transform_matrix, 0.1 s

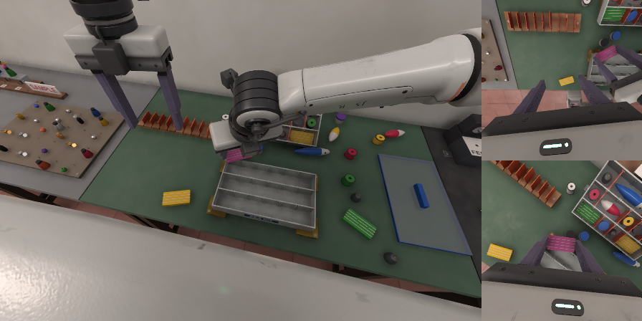R 429 88 75, 33 19 -93, 49 -87 0, 70. L 378 251 194, -9 -2 -100, 16 -99 0, 86. Base. Camera 138 16 483, 54 12 -84, 22 -98 0
right matrix: 0.807 0.490 0.331 0.429 0.453 -0.872 0.186 0.088 0.380 0.000 -0.925 0.075; gripper: 0.070
left matrix: 0.982 0.164 -0.093 0.378 0.163 -0.987 -0.017 0.251 -0.095 0.002 -0.996 0.194; gripper: 0.086
base: 0.000 0.000 0.000

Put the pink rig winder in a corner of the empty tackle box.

right matrix: 0.868 0.356 0.347 0.421 0.331 -0.935 0.130 0.040 0.371 0.002 -0.929 0.075; gripper: 0.068
left matrix: 0.963 0.229 -0.142 0.337 0.226 -0.973 -0.037 0.237 -0.147 0.003 -0.989 0.165
